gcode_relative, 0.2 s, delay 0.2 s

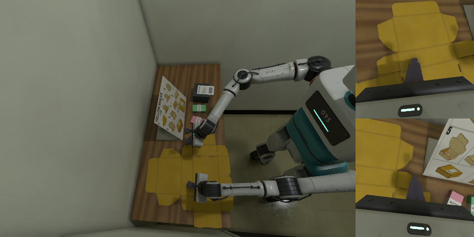R 675 -149 51, 42 -12 -90, -20 -98 4, 0. L 708 90 19, 40 -28 -87, -26 -95 18, 0. Base. Camera 686 261 1061, 2 -51 -86, -98 15 -11

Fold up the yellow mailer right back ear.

T1 G91 G1 X4.4 Y30.1 Z-2.2 A4.3 B-0.9 C2.1 S0.0
T2 G91 G1 X0.0 Y0.0 Z0.0 A0.0 B0.0 C0.0 S0.1
